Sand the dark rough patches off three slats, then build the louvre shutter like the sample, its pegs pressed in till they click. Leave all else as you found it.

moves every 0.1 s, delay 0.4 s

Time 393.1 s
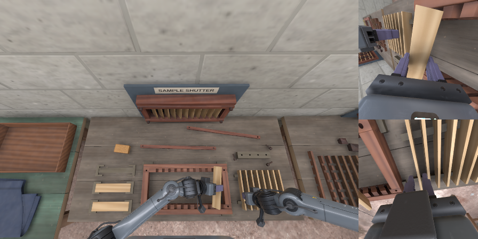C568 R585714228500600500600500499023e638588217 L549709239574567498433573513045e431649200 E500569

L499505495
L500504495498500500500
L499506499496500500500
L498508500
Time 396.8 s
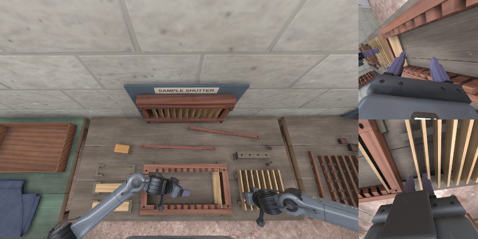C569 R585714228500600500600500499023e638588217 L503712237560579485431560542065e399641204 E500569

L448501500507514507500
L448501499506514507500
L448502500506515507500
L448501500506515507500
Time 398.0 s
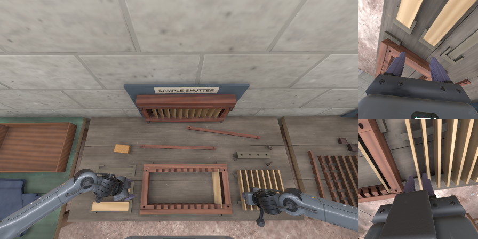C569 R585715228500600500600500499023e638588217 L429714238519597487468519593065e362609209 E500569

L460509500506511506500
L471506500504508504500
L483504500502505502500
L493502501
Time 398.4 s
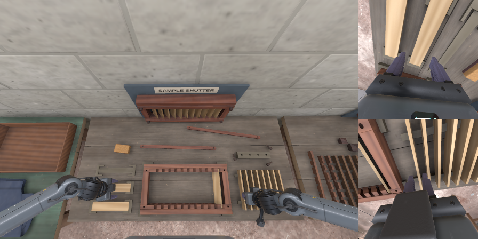C569 R585714228500600500600500499023e638588217 L406717238507600494488507599065e356597208 E500569

hold
hold
hold
hold
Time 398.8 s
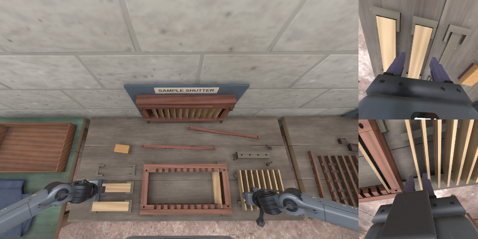C569 R585714228500600500600500499023e638588217 L393720239500600500501500600065e354592208 E500569

L508507500
L516514500
L519520500
L516522500
L509520500
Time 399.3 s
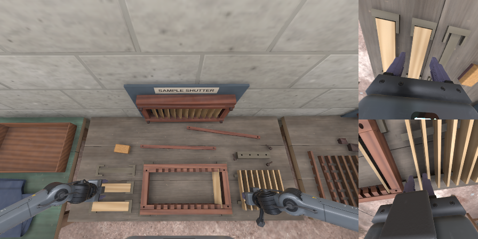C568 R585715228500600500600500499023e638588217 L393721239500600500501500600065e354592208 E500569

L503515500
L500508501
hold
L500500500
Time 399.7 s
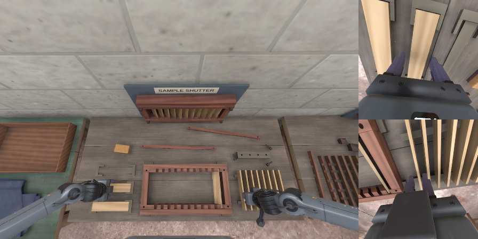C568 R585714228500600500600500499023e638588217 L400730239500600499501500600065e358602206 E500569

L500500500500500500460
L500500500500500500460
L500500500501500500460
hold
L500500499500500500460
L500500500499500500460
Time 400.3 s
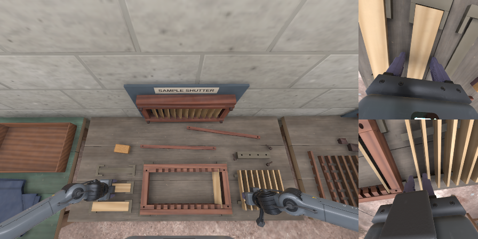C568 R585714228500600500600500499023e638588217 L400733239500600500501500600065e360606205 E500569

L500500500500500500490
L500500500500500500490
L500500499500500500490
L500500500
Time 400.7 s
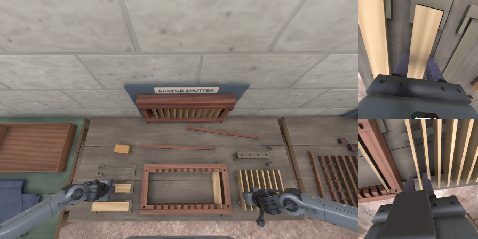C569 R585714228500600500600500499023e638588217 L400733239500600500501500600045e360606205 E500569

hold
hold
hold
L502489500500499500500
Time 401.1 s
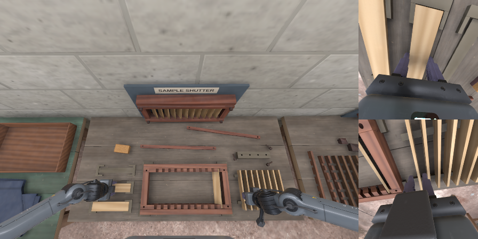C569 R585714228500600500600500499023e638588217 L400733239500600500501500600045e360606205 E500569

L507478500499498499500
L521474499497494497500
L537474499495490495500
L546477499494488494500
L548480500494487493500
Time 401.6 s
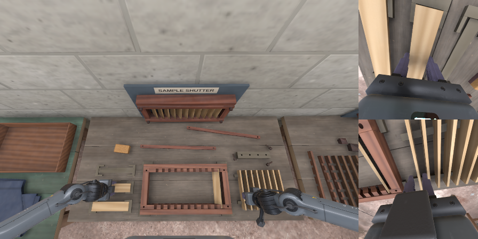C569 R585714228500600500600500499023e638588217 L400731239500600500500500600045e359604206 E500569

L550482500494486493500
L551483500494486493500
L552486500493486493500
L552489499493486493500
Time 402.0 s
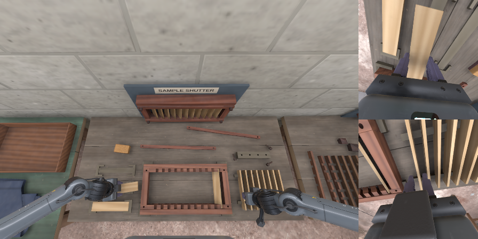C568 R585714228500600500600500499023e638588217 L417718238509599493485508599045e359604207 E500569

L553491500494485492500
L553493500494485492500
L552494500493486492500
L553495500493486492500
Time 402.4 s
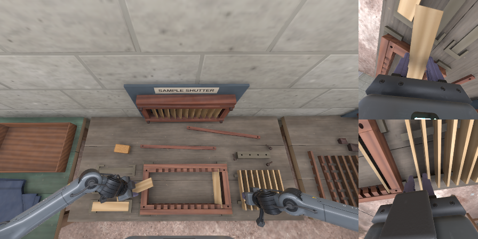C569 R585714228500600500600500499023e638588217 L440712238521597487465520592045e366615208 E500569

L553495500494485493500
L553495500494485493500
L553494501494485492500
L552494501494486492500
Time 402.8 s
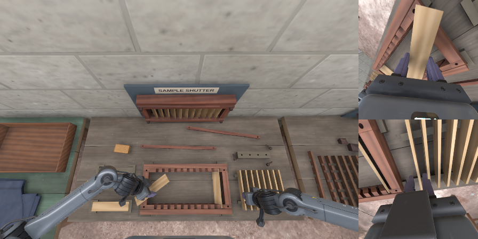C569 R585714228500600500600500499023e638588217 L464708237536592484449534579045e376627208 E500569

L552495501493486493500
L553496501493486493500
L553498501494485492500
L552500501494485492500
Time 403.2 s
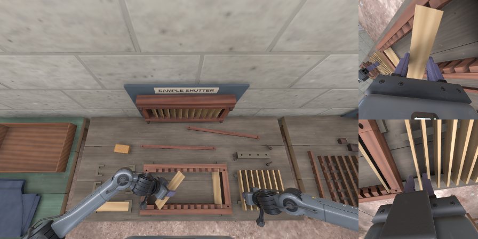C568 R585714228500600500600500499023e638588217 L488706237549586485437547562045e389636207 E500569

L551503501494485493500
L552505502494485493500
L552508502494486493500
L549511502495486493500
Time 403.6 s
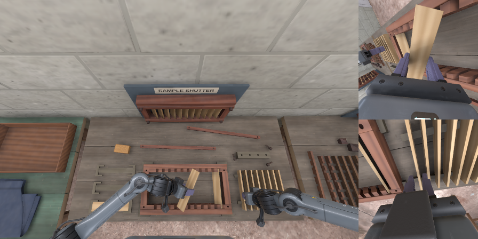C568 R585714228500600500600500499023e638589217 L511705237562578488432560541045e404643203 E500569

L546514502495486493500
L540517501495488494500
L526519501497493496500
L510518500499497498500
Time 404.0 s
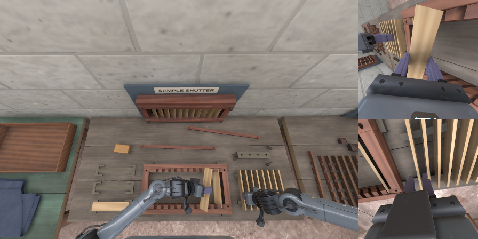C569 R585714228500600500600500499023e638588217 L535708238571570495432571519045e421647197 E500569

L501512497
L499506495
L500505496498500501500
L499506499497500501500
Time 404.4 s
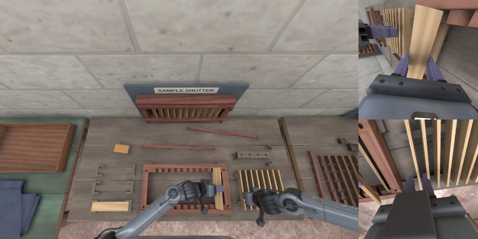C569 R585714228501600500600499499023e638588217 L550715238577564502436577505045e435648195 E500569

L495509500497500500500
L492511501497500500500
L490512501
L490512501
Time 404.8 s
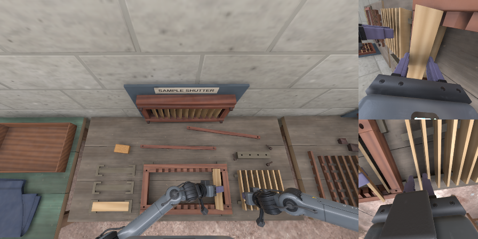C568 R585714228500600500600500499023e638588217 L550718237577564501436576503045e436648195 E500569

L490511500
L491509500
L495506500
hold
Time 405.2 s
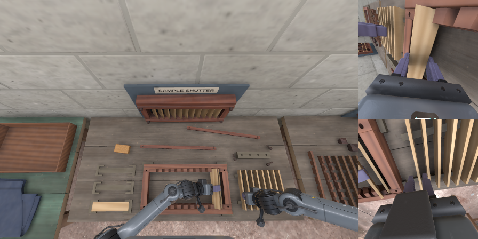C568 R585714228500600500600500499023e638588217 L547723237576564499436576500045e436648197 E500569

hold
L500499500500500500510
L500500500500500500506
hold
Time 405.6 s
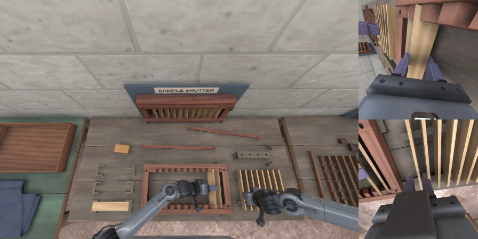C569 R585714228500600500600500499023e638588217 L544727237576564499436576500045e435648198 E500569

hold
L498500500
L492500500
L486497500
L483485500e479498495
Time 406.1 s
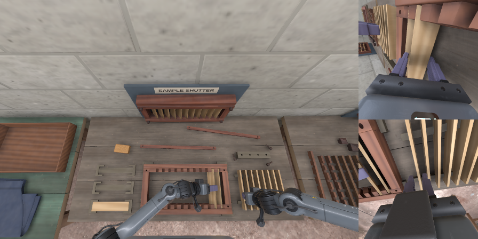C569 R585714228500600500600500499023e638588217 L544726237577564499436577501054e435648198 E500569

L479475498501502501508e473497492
L468476495503507503500
L457482492505511505514
L451487490507514506500
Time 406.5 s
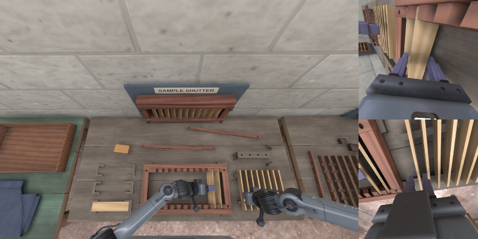C568 R585714228500600500600500499023e638588217 L540726238576565499435576501051e432648197 E500569

L449490490507516507500
L448493490507516507500
L448495491507515507500
L448497490507515507500
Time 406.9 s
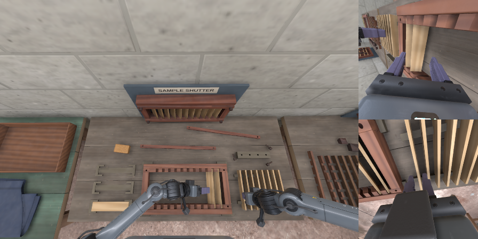C569 R585714228500600500600500499023e638588217 L526716236573568495433573510065e417646195 E500569

L449498490507516507500
L449499490506516507500
L448501491506515508500
L448502491507515508500
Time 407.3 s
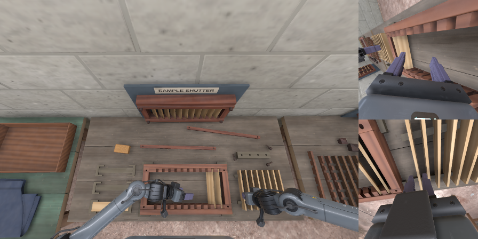C568 R585714228500600500600500499023e638588217 L503712231563576488431563534065e399641197 E500569

L448501490507516507500
L448501490507516507500
L448501492507515507500
L448501492507515507500
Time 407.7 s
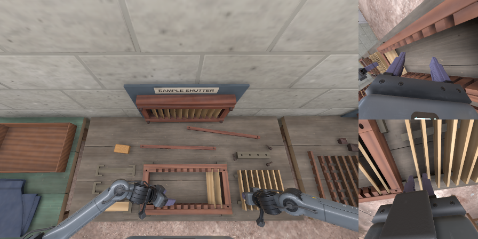C568 R585714228500600500600500499023e638588217 L480712228551584482435551557065e384632200 E500569

L448501491507515507500
L448502491507515507500
L448503492507515508500
L448504492507515508500
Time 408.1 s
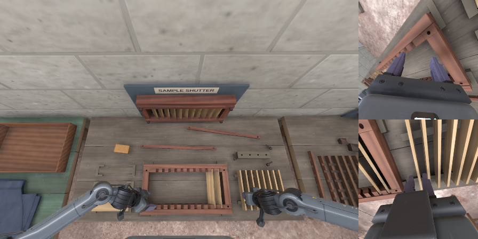C568 R585714228500600500600500499023e638588217 L459712224538590482445538574065e370620201 E500569

L448506492507515507500
L448508492507515507500
L448509492507515507500
L450510493507515507500
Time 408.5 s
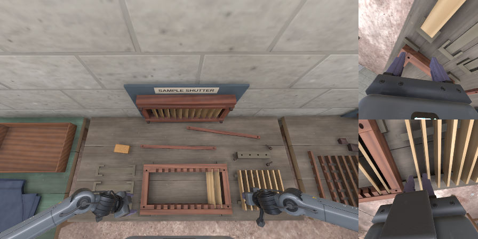C569 R585714228500600500600500499023e638588217 L433713220522596485463522590065e360604201 E500569

L453510494507514507500
L464508495505511505500
L475506496503507504500
L488503499502503502500
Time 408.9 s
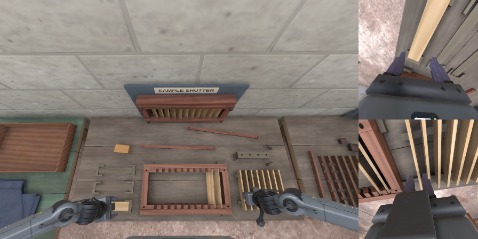C569 R585714228500600500600500499023e638588217 L410716217509599492484509598065e353591203 E500569

L497501499
hold
hold
hold
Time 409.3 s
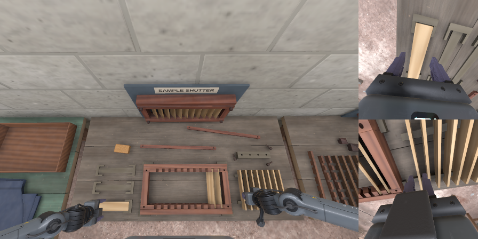C569 R585714228500600500600500499023e638588217 L393720215500600499500501600065e352585204 E500569

L508507500
L516515501
L519520500
L516521500
L509520500
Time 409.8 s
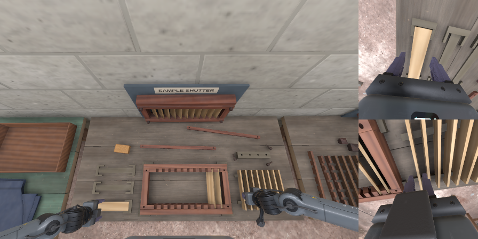C568 R585714228500600500600500499023e638588217 L392720215500600500501500600065e352585204 E500569

L502516500
L499509501
hold
hold
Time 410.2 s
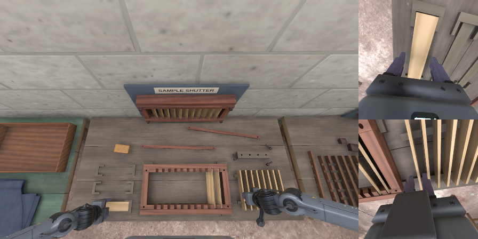C569 R585714228500600500600500499023e638588217 L398727215500600500501500600065e356595199 E500569

L500499499500500500460
L500499499500500500460
L500500500500500500460
hold
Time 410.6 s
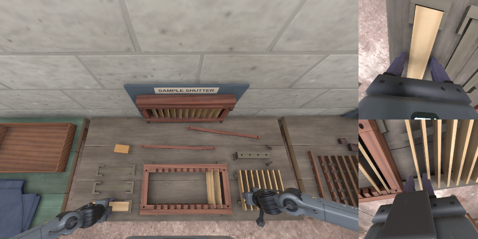C568 R585714228500600500600500499023e638588217 L400733215500600500501500600065e358600197 E500569

L500500500500500500460
L500500500500500500490
L500500500500500500490
L500500500500500500490
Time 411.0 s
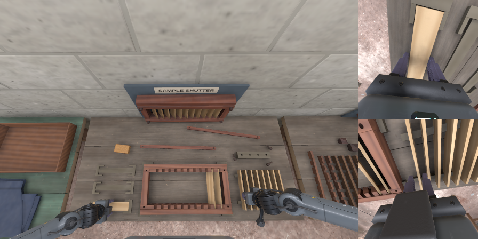C569 R585714228500600500600500499023e638588217 L400733215500600500501500600049e358599197 E500569

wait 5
L502489500
L507478501499498499500
L521474503497494497500
L535474506496490495500
L544476507495487493500
L546479507494486493500
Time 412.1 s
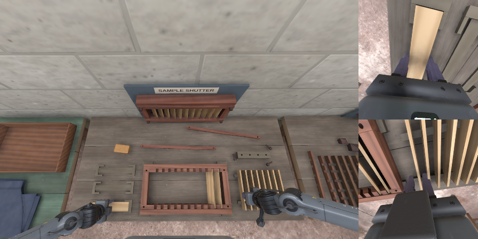C569 R585714228500600500600500499023e638588217 L400732215500600500501500600045e357598198 E500569

L547482507493486493500
L549484507493486492500
L550486508493486492500
L550488508493486493500
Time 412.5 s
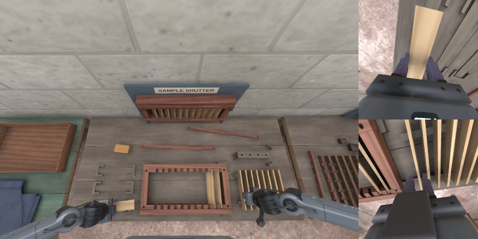C568 R585714228500600500600500499023e638588217 L414719217508600495487506599045e356596200 E500569

L549491509494485493500
L549494508494485493500
L549495508493486492500
L550495508493486492500
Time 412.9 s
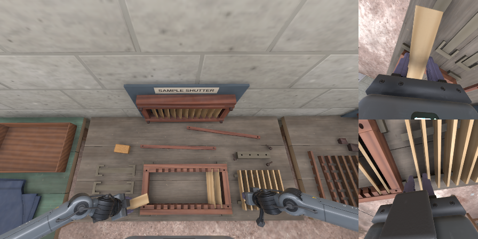C568 R585714228500600500600500499023e638588217 L435712220520597487467519593045e361606200 E500569

L549495509494486493500
L549495508494486493500
L549495508494485493500
L549494509494485492500
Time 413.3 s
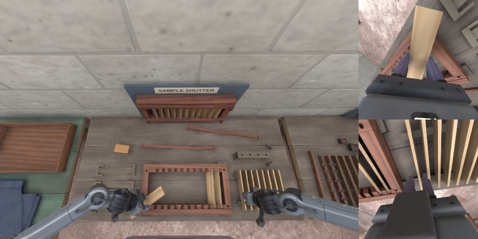C569 R585714228500600500600500499023e638588217 L458709223534593484450532581045e371620199 E500569

L549494510494486492500
L548496510494486493500
L548498510494486493500
L548500509494485493500
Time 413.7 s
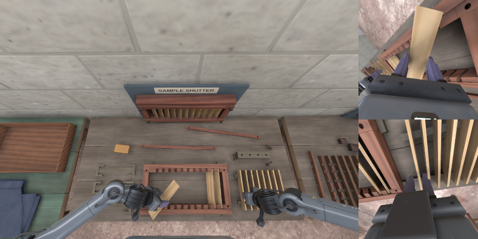C568 R585714228500600500600500499023e638588217 L477707226546587484440544566045e383631199 E500569

L549503509494485492500
L548505509494486492500
L548508510494486493500
L548511510494485493500
